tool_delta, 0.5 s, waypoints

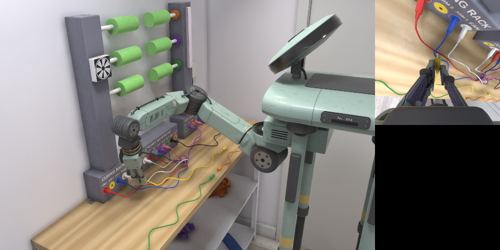R -192 660 1034, 8 96 27, 7 -27 96, 11. Base. Camera 753, -1 40 92, 100 3 0

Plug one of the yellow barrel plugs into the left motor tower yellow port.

R562482506493494541489 B500500500
